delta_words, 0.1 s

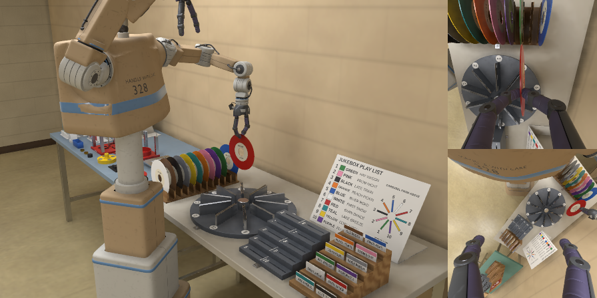R -115 90 1571, 14 99 -4, 30 0 95, 126, tips 0 -74 146, 0 74 147. L 75 592 2021, -2 100 -3, 76 4 65, 0, tips 0 5 145, 0 -8 146. Base. Camera 880, 0 31 95, 100 1 0

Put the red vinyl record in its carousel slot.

R right 0 L right 24 down 2 near 51 ccw 3t500485492i500522488 B500500500
